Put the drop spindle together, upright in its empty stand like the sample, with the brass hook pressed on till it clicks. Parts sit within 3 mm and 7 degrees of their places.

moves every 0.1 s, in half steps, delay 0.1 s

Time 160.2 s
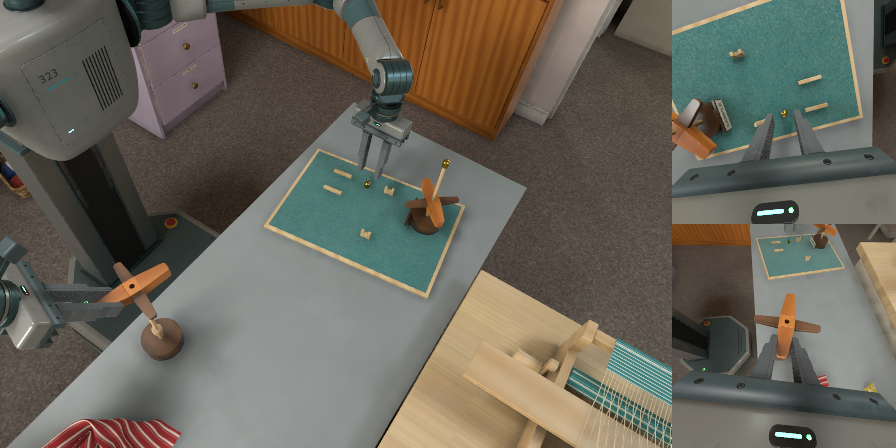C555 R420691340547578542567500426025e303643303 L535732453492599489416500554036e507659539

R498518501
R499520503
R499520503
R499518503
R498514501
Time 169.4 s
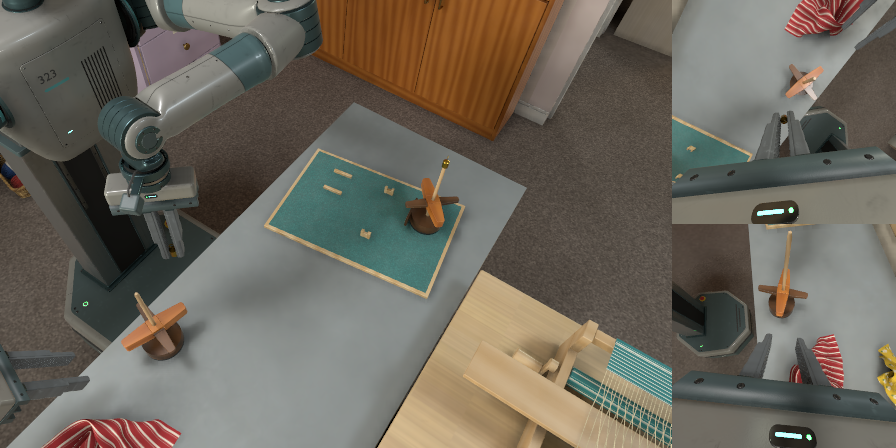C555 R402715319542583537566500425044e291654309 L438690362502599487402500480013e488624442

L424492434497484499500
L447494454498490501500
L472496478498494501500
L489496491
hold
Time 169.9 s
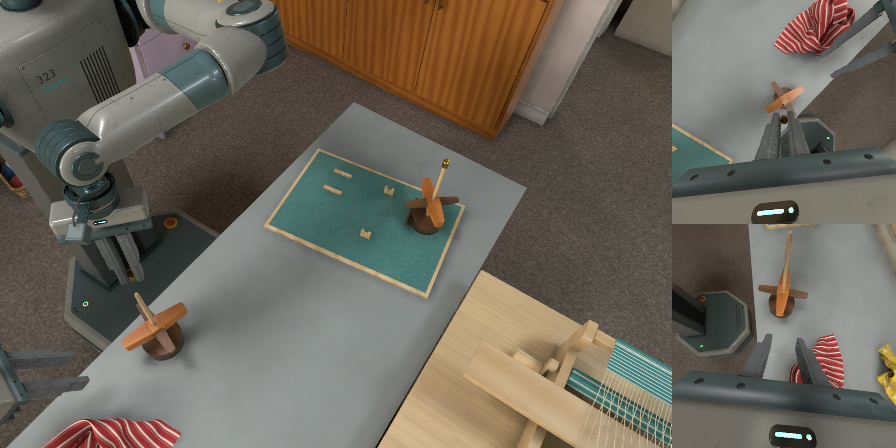C555 R402715319542583537566500425044e291654309 L425689351504599487404500471013e474622428

hold
hold
L500500500
L503500495
L504504486
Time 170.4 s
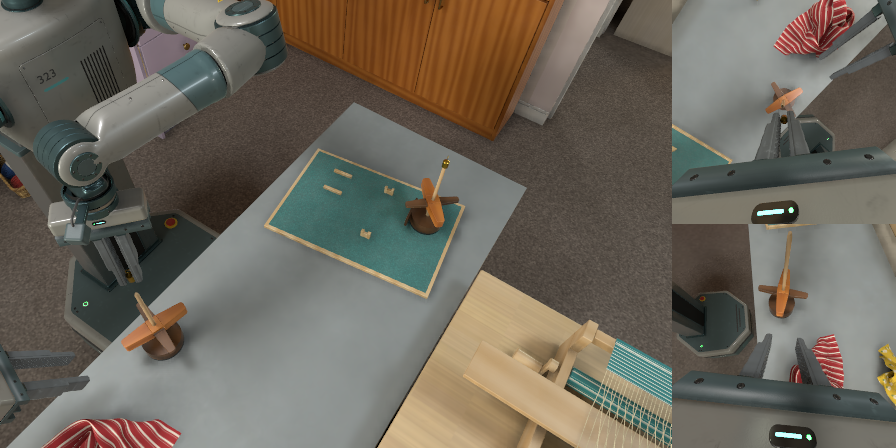C555 R402715319542583537566500425044e291654309 L425689350504599487404500470013e473622428

L506506479
L508510479
L506512481497500499500
L505512490
L501512497
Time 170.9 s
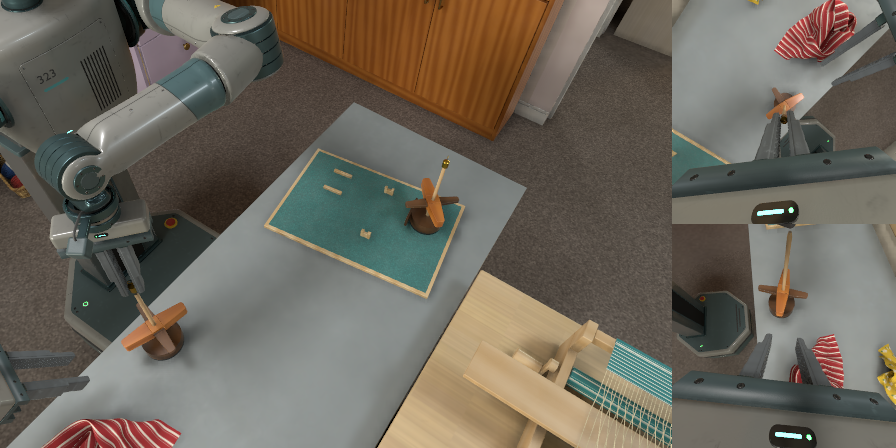C555 R402715319542583537566500425044e291654309 L426691346504599487404500470013e472624426

L499512503
L499512503
L499512503
L499512503
L499510503
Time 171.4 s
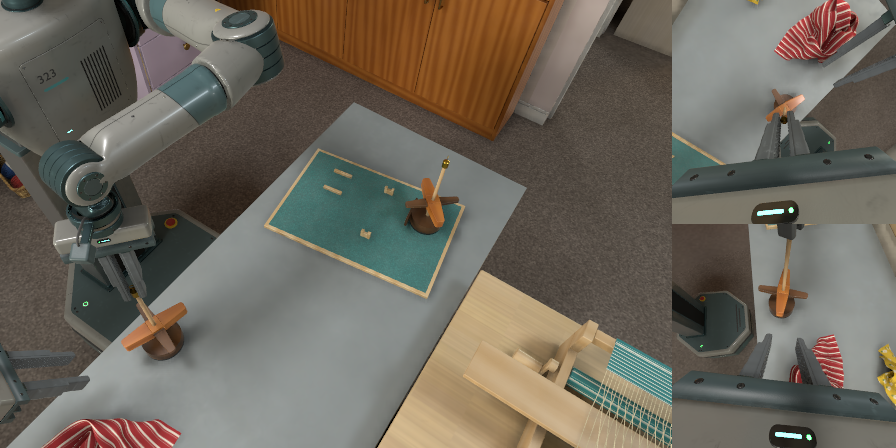C555 R402715319542583537566500425044e291654309 L427694345504599486404500471013e472625425

L499508503
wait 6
L499498504
hold
hold
L501498504500500500511
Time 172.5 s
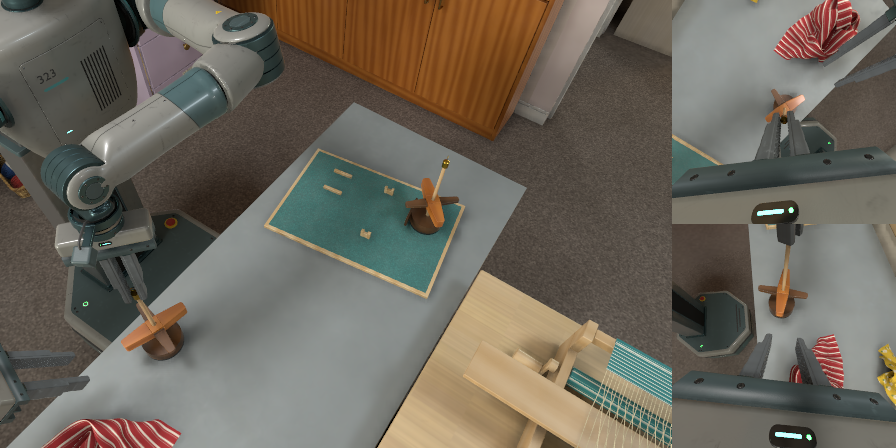C555 R402715319542583537566500425044e291654309 L427695345504599486404500471013e472626425

hold
hold
hold
L499494504
L499488504
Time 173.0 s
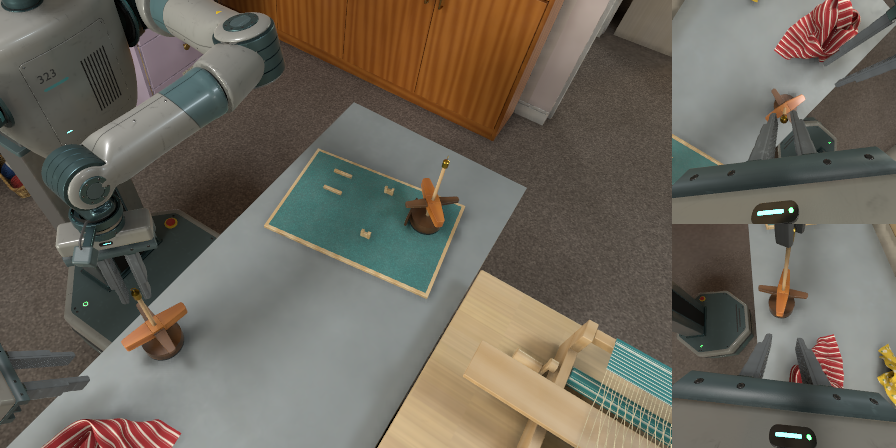C555 R402715319542583537566500425044e291654309 L427695345504599486404500471024e472626425

L499482504
L499478503
L499480503
hold
L499492503
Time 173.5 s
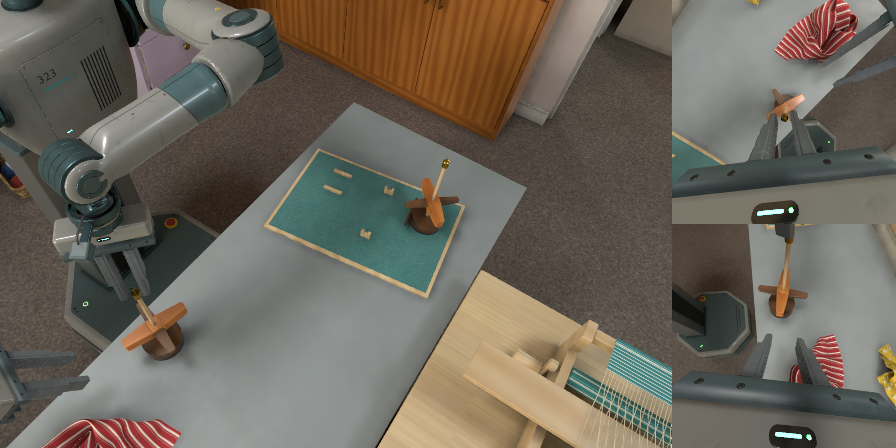C555 R402715319542583537566500425044e291654309 L427692346504599486404500471024e472625426

hold
L499498503500500500476
hold
hold
hold
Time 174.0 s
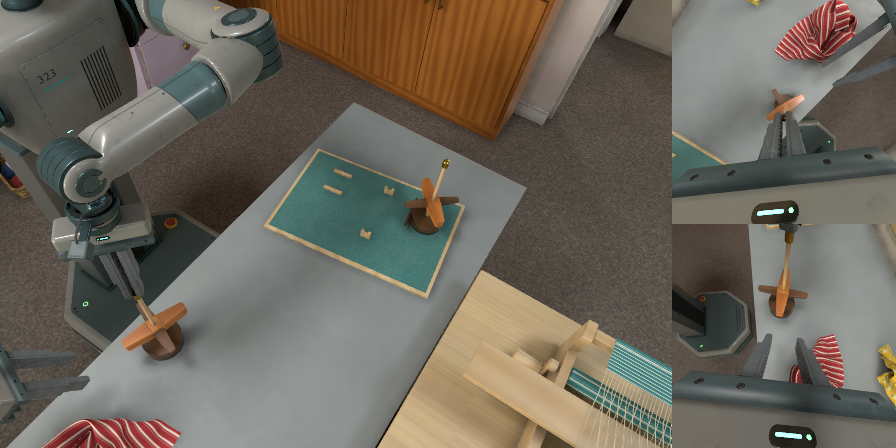C555 R402715319542583537566500425044e291654309 L427692346504599486404500471007e472624425

hold
L499502504
L499508504
L499516504
L501520502
L501524502
L501522502
hold
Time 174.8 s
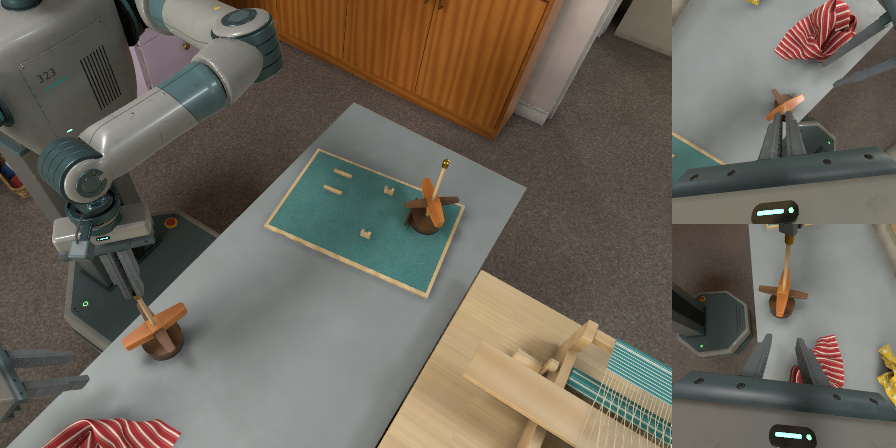C555 R402715320542583537566500425044e291654309 L427693346504599486404500471007e472625425

hold
hold
L501516502
L501512502
L501504502
L501496504
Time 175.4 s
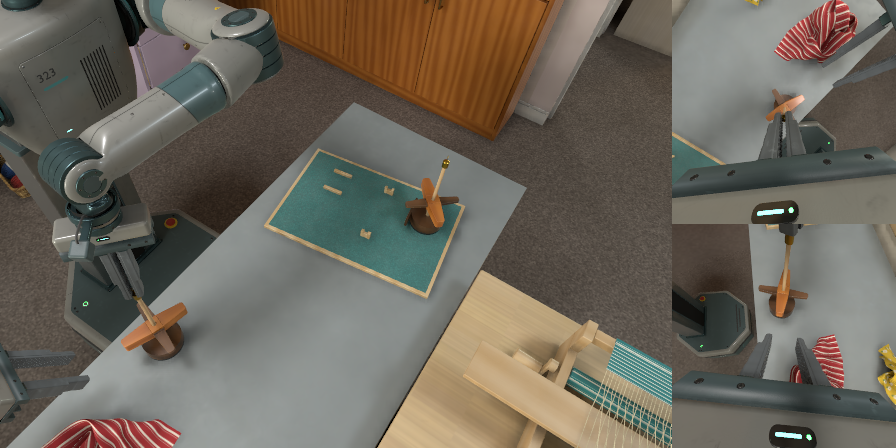C555 R402715320542583537566500425044e291654309 L427693346504599485404500471007e472625425

L501492504
L499488504
hold
hold
hold
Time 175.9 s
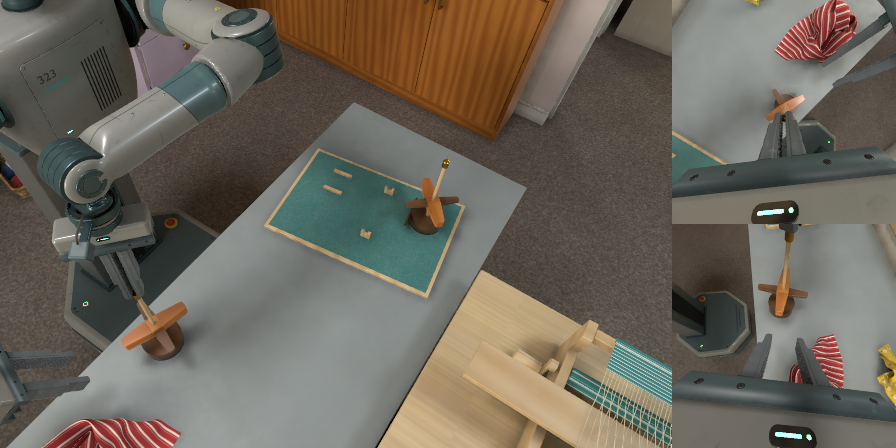C555 R403715319542583537566500425044e291654309 L427692345504599486404500471007e472624426

hold
hold
L499500503
L499502504
L499504504
L499504504
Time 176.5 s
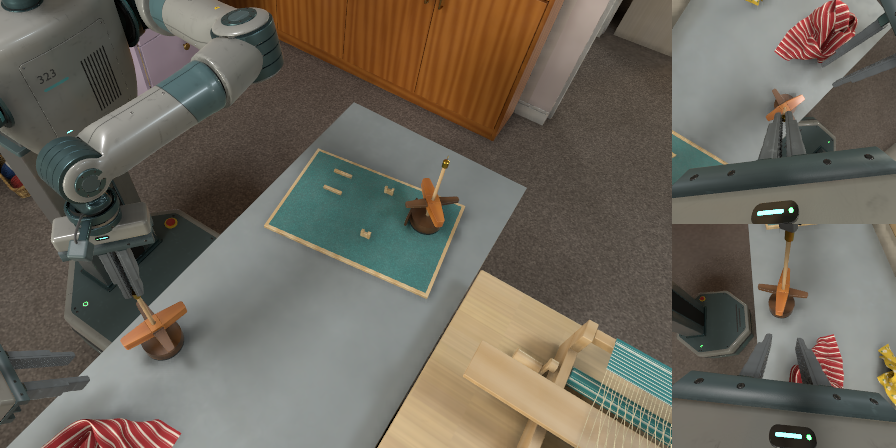C555 R402715319542583537566500425044e291654309 L427692346504599486404500471007e472624425

hold
hold
L499500503
hold
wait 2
L501498502500500500538
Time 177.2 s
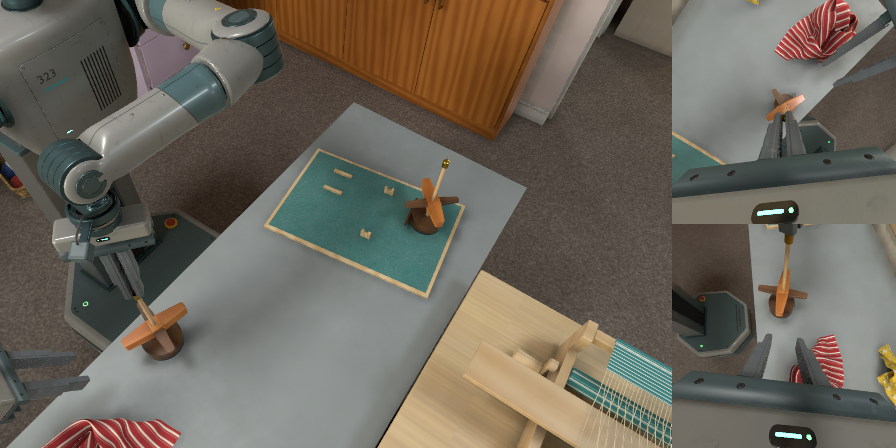C555 R402715319542583537566500425044e291654309 L427693346504599486404500471007e472625425

hold
hold
L499498504
L497496505
L498486507
L498472513
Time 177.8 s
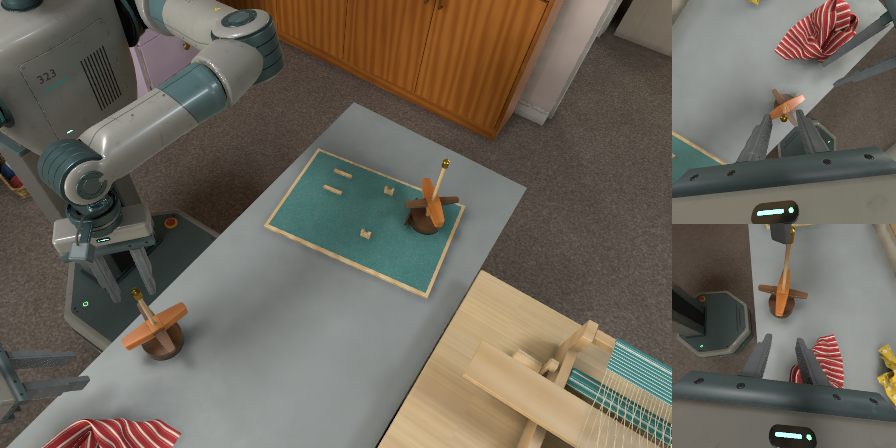C555 R402715319542583537566500425044e291654309 L427693346504599486404500471045e472625425

L495450529
L494436552
L493440589
L496456617
L496474630
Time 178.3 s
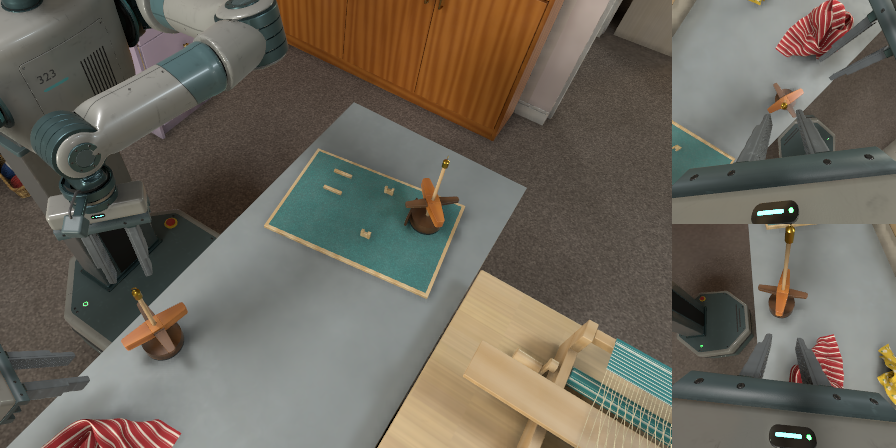C555 R402715319542583537566500425044e291654309 L426684352505599486404500471045e474619430

L499484625
L499490599
L498494570
L498496540
hold
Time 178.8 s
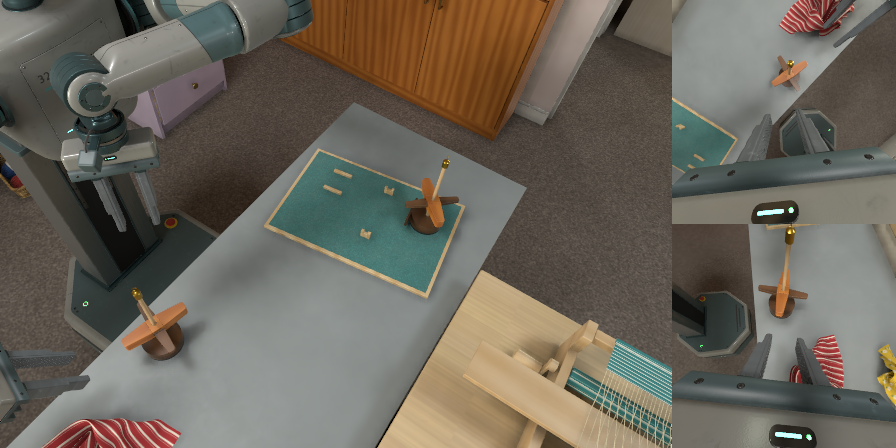C555 R403715320542583537566500425044e291654309 L426680373505599485404500471045e484614443

L499498509
hold
hold
hold
hold
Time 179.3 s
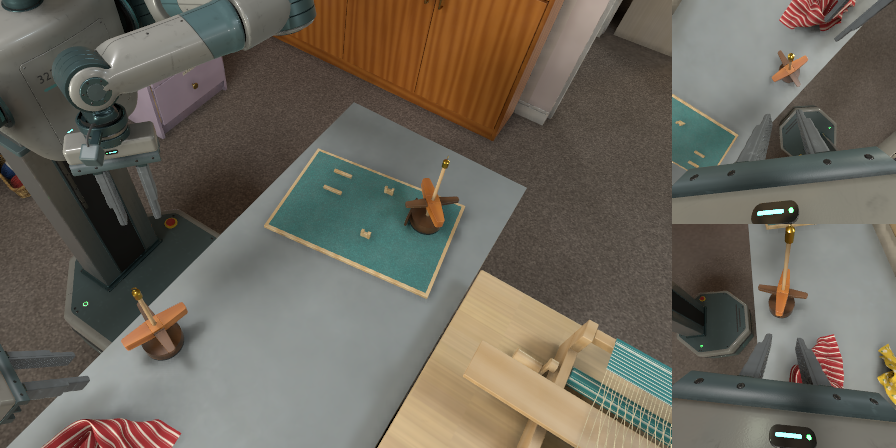C555 R402715319542583537566500425044e291654309 L426680376504599486404500471045e484614444

hold
hold
hold
hold
